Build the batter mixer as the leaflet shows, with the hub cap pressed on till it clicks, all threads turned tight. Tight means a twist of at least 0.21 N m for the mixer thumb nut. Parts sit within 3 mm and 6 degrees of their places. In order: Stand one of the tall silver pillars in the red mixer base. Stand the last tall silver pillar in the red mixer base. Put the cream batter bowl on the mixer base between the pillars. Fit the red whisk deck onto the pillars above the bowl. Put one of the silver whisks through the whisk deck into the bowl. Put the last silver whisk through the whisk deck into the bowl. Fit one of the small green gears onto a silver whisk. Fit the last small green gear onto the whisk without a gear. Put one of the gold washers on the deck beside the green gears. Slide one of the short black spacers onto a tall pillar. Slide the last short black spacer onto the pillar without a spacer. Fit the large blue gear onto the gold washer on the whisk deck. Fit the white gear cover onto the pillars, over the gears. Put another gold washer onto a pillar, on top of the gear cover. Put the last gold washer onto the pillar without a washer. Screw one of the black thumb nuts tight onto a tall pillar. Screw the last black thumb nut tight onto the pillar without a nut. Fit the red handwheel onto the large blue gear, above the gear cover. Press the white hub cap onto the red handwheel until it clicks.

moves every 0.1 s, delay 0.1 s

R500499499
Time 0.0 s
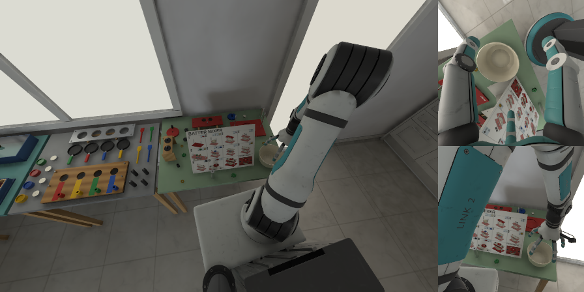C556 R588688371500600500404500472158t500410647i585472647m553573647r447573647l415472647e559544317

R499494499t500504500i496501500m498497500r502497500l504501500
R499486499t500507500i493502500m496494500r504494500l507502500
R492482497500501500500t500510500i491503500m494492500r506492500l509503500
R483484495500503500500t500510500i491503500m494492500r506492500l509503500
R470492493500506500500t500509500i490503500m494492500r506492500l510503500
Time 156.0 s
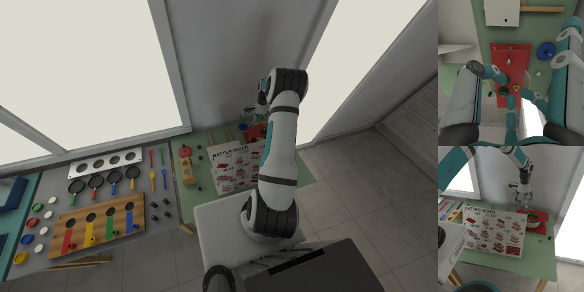C556 R559691426503600498551501586034t500475633i609465633m515520633r486520632l388463629e546569345

R455485469499470501500
R455485468500470501500
R455485467500470501500i504499496
R456484466499469501500i503499497
R458485465499469501500
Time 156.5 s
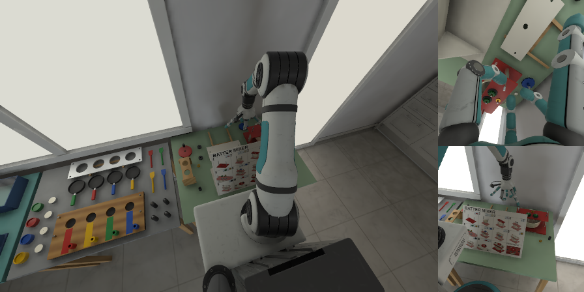C556 R535683409503600499496501600034t500475633i611464631m515520633r486520632l388463629e534553333

R459485464499469501500i503499497
R460485463499470501500
R460485462499470501500
R461487461499469501500
R462488460499469501500
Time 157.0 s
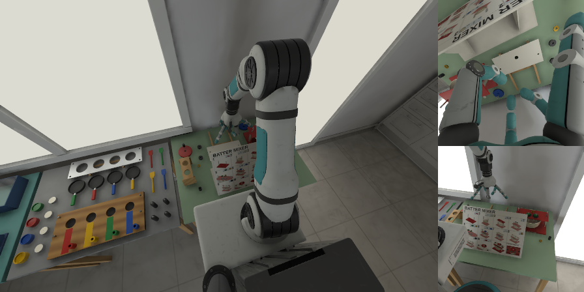C556 R513676390503600500443502582034t500475633i612464630m515520633r486520632l388463629e526542318

R464491459499469501500
R464494458499469502500
R466499457499469502500
R468502457499470501500
R470507459500472501500
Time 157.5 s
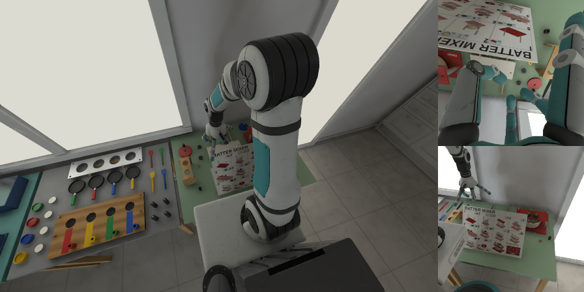C556 R493674368502600500407501537034t500475633i612464630m515520633r486520632l388463629e521536305

R472511460500473501500
R475517462499475501500
R478521464499477501500
R481526467500479501500
R483530470500481501500
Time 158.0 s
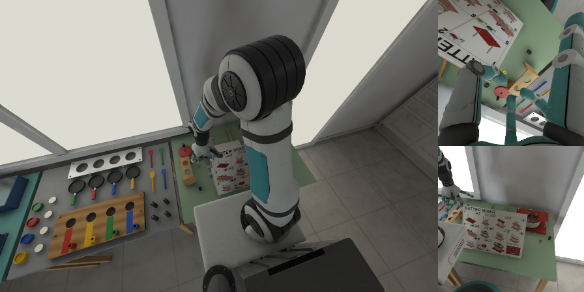C556 R479684349501600500400501493034t500475633i612464630m515520633r486520632l388463629e513537303

R485535473499483501500
R487539476500485501500
R490543480500487501500
R492546482500490500500
R494549486500492500500
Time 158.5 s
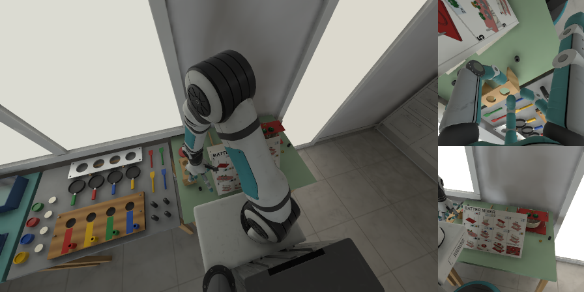C556 R472706337501600500406501467034t500475633i612464630m515520633r486520632l388463629e497548312

R495552488500493501500
R497553492500495501500
R499553495500497501500
R500544497
R501533497
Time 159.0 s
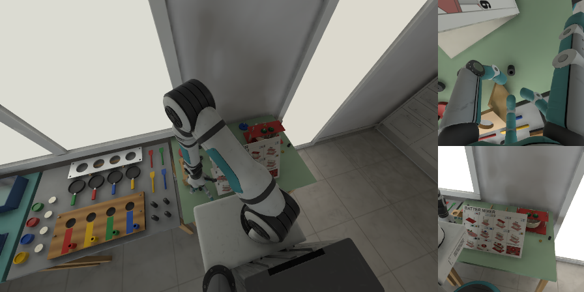C556 R471734333501600500409500459034t500475633i612464630m515520633r486520632l388463629e481570323

R501518498
R501507499
hold
hold
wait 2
R502499500
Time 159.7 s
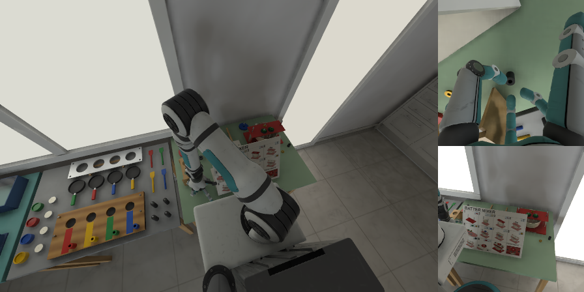C556 R470739332500600500409500459034t500475633i612464630m515520633r486520632l388463629e479575325

R503499500
hold
hold
hold
R501505500500499500500
R501510500
